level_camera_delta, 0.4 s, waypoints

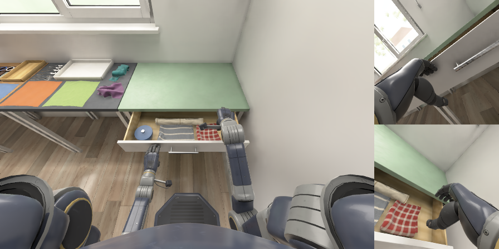R 167 527 399, 5 94 34, 14 -34 93, 69, tips 15 5 124, 21 89 125, 4 89 125, -13 89 121, -28 90 109. L -172 713 288, 0 77 63, 0 63 -77, 83, tips 15 3 124, 21 -95 125, 4 -96 125, -13 -97 122, -28 -96 106. Base. Head 0 54. Camera 1425, 0 81 58, 100 0 0

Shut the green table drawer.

R499500500500499500500t500500500i500499500m500500500r501499500l500501500 L500500535496501500502t500499500i500495500m500499500r500500500l500499500 B500500500
